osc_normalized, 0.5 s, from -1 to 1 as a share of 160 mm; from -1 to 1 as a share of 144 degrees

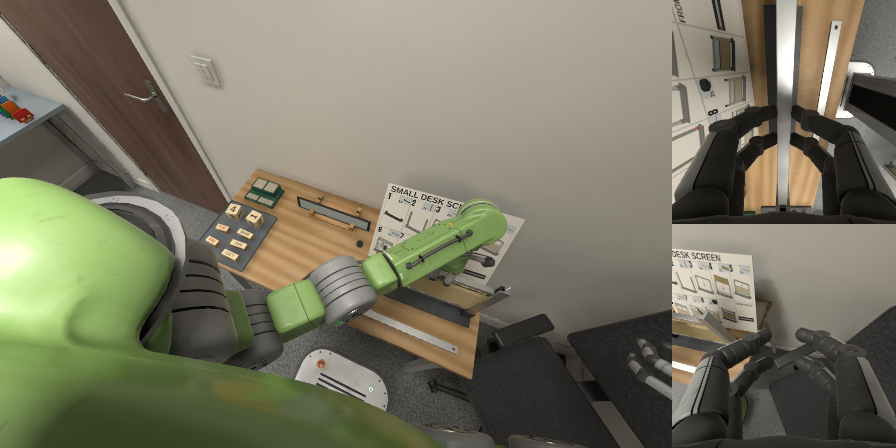R 387 -520 1102, 74 20 -64, 26 -97 -1, 25, tips 19 -21 146, 18 21 146, -18 20 147, -18 -21 146. L 457 -128 978, -2 0 -100, -100 -1 2, 10, tips 18 13 145, 18 -13 145, -18 -13 145, -18 13 145. Base. Camera 96 25 1659, 49 21 -85, 40 -92 0

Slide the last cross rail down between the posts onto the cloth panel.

[0.000, 0.000, 0.000, 0.000, 0.000, 0.000, 0.59, 0.000, 0.000, 0.000, 0.000, 0.000, 0.000, 0.000, 0.000, 0.000, 0.000, 0.000, 0.000, 0.002, 0.001, -0.202, 0.000, 0.000, 0.000, 1.00, 0.000, 0.000, 0.000, 0.000, 0.000, 0.000, 0.000, -0.007, 0.008, 0.000, 0.000, 0.000, 0.000, 0.000, 0.000]
